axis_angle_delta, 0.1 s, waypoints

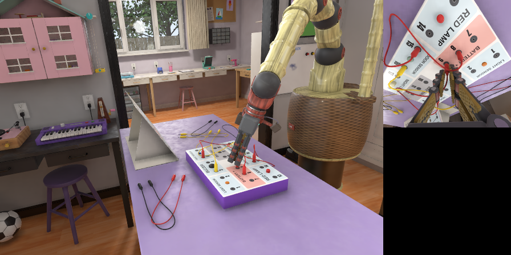R 634 425 90, 29 -16 -94, 51 86 1, 11. Base. Camera 847 1168 490, -8 -94 -34, -99 11 -6

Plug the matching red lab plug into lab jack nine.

position: 0.1 -0.2 -1.1; rotation: 0.34 0.94 -0.01 1.0; gripper: 0.6
base: 0.0 0.0 0.0
